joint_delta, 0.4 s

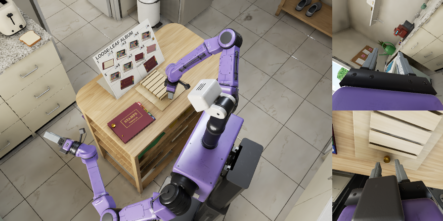R joints 155 53 -4 126 -62 -53 40, 380 -350 58, 0 0 -100, 20 -98 0, 40. L joints 49 39 118 86 146 -55 -132, 737 238 211, 98 10 20, 22 -30 -93, 52. Torso joints 794. Base. Camera 19 495 1453, 21 -45 -87, -88 -47 3

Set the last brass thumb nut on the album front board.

R424507522481439541519500 L499500500500499499501499 B500500500
